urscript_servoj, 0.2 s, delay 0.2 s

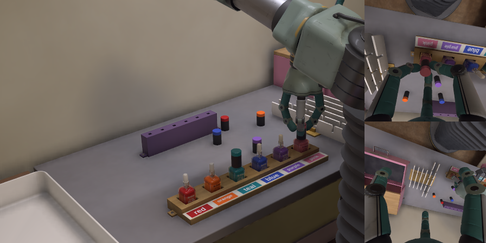R joints 108 32 -80 106 -117 131 121, 433 -131 300, 0 0 -100, 0 100 0, 142, tips 0 -82 147, 71 41 147, -71 41 147. L joints 112 17 -125 117 -101 66 -147, 408 69 78, 0 0 -100, -77 64 0, 20, tips 0 18 145, 10 -14 145, -18 -2 145. Torso joints 308. Base. Camera -531 749 616, 85 -34 -41, -40 -91 -6
servoj([1.8913, 0.5620, -1.3923, 1.8585, -2.0355, 2.2886, 2.1071]) # right
rq_move(0) # right
set_thumb([0.000, -0.082, 0.147]) # right
set_index([0.071, 0.041, 0.147]) # right
set_middle([-0.071, 0.041, 0.147]) # right
servoj([1.9462, 0.3034, -2.1812, 2.0446, -1.7614, 1.1581, -2.5599]) # left
rq_move(219) # left
set_thumb([0.000, 0.018, 0.145]) # left
set_index([0.010, -0.014, 0.145]) # left
set_middle([-0.018, -0.002, 0.145]) # left
set_torso([0.308])
set_base([0.000, 0.000, 0.0000])

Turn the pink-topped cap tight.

servoj([1.8914, 0.5623, -1.3919, 1.8595, -2.0353, 2.2887, 2.1079]) # right
servoj([1.9667, 0.3132, -2.1623, 2.0462, -1.7377, 1.1826, -2.4926]) # left
rq_move(196) # left
set_thumb([0.000, 0.025, 0.146]) # left
set_index([0.020, -0.014, 0.146]) # left
set_middle([-0.022, -0.011, 0.146]) # left
